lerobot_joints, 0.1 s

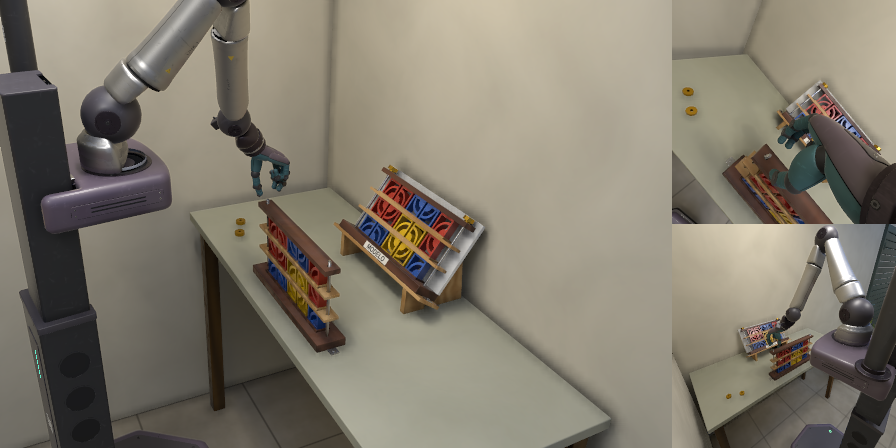R joints 25 42 32 131 23 -27 -42, 449 62 254, 0 0 -100, 98 20 0, 40, tips 15 19 125, 24 75 125, 6 75 125, -10 40 66, -22 39 59. Torso joints 889. Base. Camera -317 -1326 960, 51 73 -45, 83 -56 4
{"j1.pos": 24.8, "j2.pos": 42.3, "j3.pos": 32.3, "j4.pos": 131.4, "j5.pos": 22.6, "j6.pos": -27.5, "j7.pos": -42.2, "grip.pos": 42, "thumb_x.pos": 15.0, "thumb_y.pos": 19.3, "thumb_z.pos": 124.5, "index_x.pos": 23.9, "index_y.pos": 74.6, "index_z.pos": 125.3, "middle_x.pos": 6.3, "middle_y.pos": 74.7, "middle_z.pos": 125.1, "ring_x.pos": -9.6, "ring_y.pos": 40.3, "ring_z.pos": 65.8, "little_x.pos": -21.6, "little_y.pos": 39.4, "little_z.pos": 59.4, "t1.pos": 888.8, "forward.pos": 0.0, "left.pos": 0.0, "turn_left.pos": 0.0}

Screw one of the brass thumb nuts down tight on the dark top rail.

{"j1.pos": 15.1, "j2.pos": 48.3, "j3.pos": 32.4, "j4.pos": 126.6, "j5.pos": 25.0, "j6.pos": -29.9, "j7.pos": -45.5, "grip.pos": 43, "thumb_x.pos": 15.1, "thumb_y.pos": 19.1, "thumb_z.pos": 124.9, "index_x.pos": 23.9, "index_y.pos": 75.4, "index_z.pos": 125.3, "middle_x.pos": 6.4, "middle_y.pos": 74.7, "middle_z.pos": 125.3, "ring_x.pos": -9.6, "ring_y.pos": 40.3, "ring_z.pos": 65.9, "little_x.pos": -21.3, "little_y.pos": 39.5, "little_z.pos": 58.8, "t1.pos": 888.8, "forward.pos": 0.1, "left.pos": 0.1, "turn_left.pos": 0.0}
